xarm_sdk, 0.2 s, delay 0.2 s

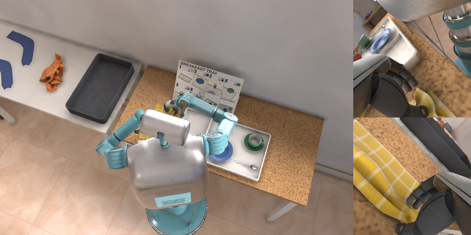R 482 -66 28, 0 0 -100, 50 86 0, 40, tips 15 19 124, 21 74 125, 4 75 125. L 310 35 27, 0 0 -100, 50 86 0, 41, tips 15 -19 124, 21 -75 125, 4 -74 125. Base. Camera -497 -30 1847, 46 -3 -89, -15 -99 -4
right.set_servo_cartesian([482.5, -66.0, 27.9, 180.0, 0.0, 149.7])
right.set_gripper_position(358)
right.move_thumb(15.2, 19.1, 124.3)
right.move_index(21.3, 74.5, 125.4)
right.move_middle(4.3, 74.6, 125.4)
left.set_servo_cartesian([309.7, 35.4, 26.9, -179.9, -0.3, 149.9])
left.set_gripper_position(361)
left.move_thumb(15.2, -18.8, 124.1)
left.move_index(21.2, -74.6, 125.2)
left.move_middle(4.0, -74.5, 125.4)
base.move(0.0, 0.0, 0.0)

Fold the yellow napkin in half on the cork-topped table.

right.set_servo_cartesian([499.6, -40.7, 62.2, 180.0, 0.0, 149.7])
right.move_thumb(14.9, 19.2, 124.1)
right.move_index(21.1, 75.0, 125.1)
right.move_middle(4.4, 74.7, 125.4)
left.set_servo_cartesian([324.4, 63.6, 61.5, -179.9, -0.2, 149.9])
left.set_gripper_position(356)
left.move_thumb(15.4, -19.7, 124.1)
left.move_index(21.1, -74.1, 125.0)
left.move_middle(4.1, -74.4, 125.4)
base.move(0.0, 0.2, 0.0)
